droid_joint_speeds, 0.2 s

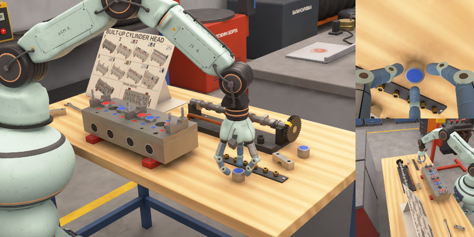R joints 63 53 75 10 49 -160, 255 -551 37, 1 0 -100, 0 100 0, 43, tips 0 -29 146, 26 15 146, -26 15 147. Torso joints 267. Base. Camera -648 -1248 655, 65 66 -38, 69 -72 -6

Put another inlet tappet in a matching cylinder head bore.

[0.00, 0.05, -0.02, 0.00, -0.03, 0.00, 0.69, 0.000, 0.000, 0.000, 0.000, 0.000, 0.000, 0.000, 0.000, 0.000, 0.000, 0.000, 0.000, 0.00]
